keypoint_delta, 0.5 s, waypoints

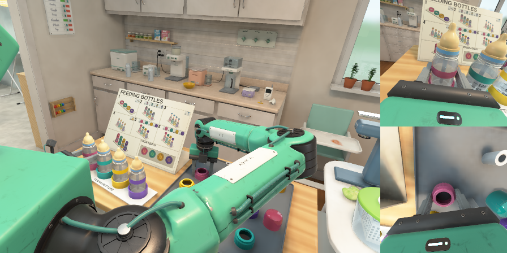R 83 561 763, 0 100 0, 99 0 -16, 57. L -378 518 796, 55 10 83, 83 1 -56, 57. Base. Camera 585, 3 42 91, 100 -6 0

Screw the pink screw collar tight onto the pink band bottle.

R499489500510500499490500502 L500500500489500508511500492 B500500500
